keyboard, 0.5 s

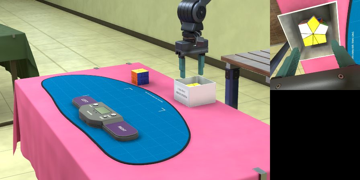R 192 432 1571, 0 100 0, -91 0 -43, 65. Camera 532, -1 30 95, 100 3 0

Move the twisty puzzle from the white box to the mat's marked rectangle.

> f39 w1
